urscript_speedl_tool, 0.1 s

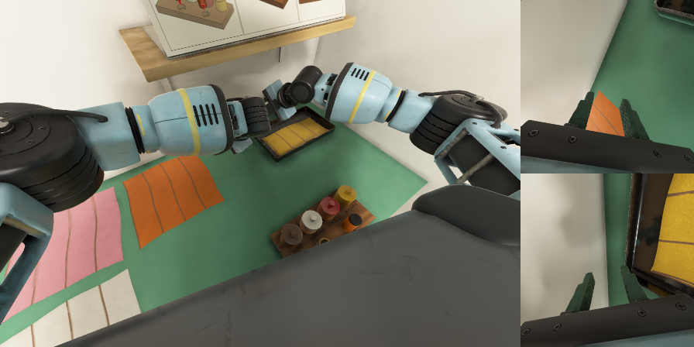R 10 382 551, -54 71 46, 54 71 -46, 43. L -127 380 406, -53 71 47, 54 70 -46, 43. Base. Head -19 54. Camera 481, 0 81 58, 100 0 0

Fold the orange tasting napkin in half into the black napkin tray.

speedl(in_tool([0.000, 0.000, 0.000, 0.00, 0.00, 0.00]), a=5) # right
rq_move(155) # right
speedl(in_tool([0.000, 0.000, 0.000, 0.00, 0.00, 0.00]), a=5) # left
rq_move(155) # left
set_base([0.007, 0.024, 0.15])
set_head([0.00, 0.00])
